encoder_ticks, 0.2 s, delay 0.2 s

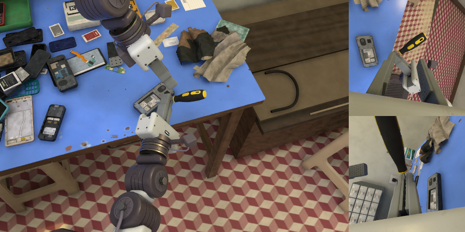R joints 36 -9 -71 61 7 4 -92, 544 331 109, 49 87 0, 49 -27 -83, 1. L joints 72 67 -60 113 -74 -9 -40, 537 314 195, 44 -26 -86, 7 -94 32, 44. Torso joints 699. Camera 413 -76 752, 17 46 -87, 95 -30 2
2460,1943,1237,2742,2122,2095,1002,1,2866,2812,1360,3336,1206,1950,1594,44,699

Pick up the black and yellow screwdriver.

2521,1955,1100,2731,2225,2080,741,0,2830,2890,1397,3407,1227,1976,1935,44,699
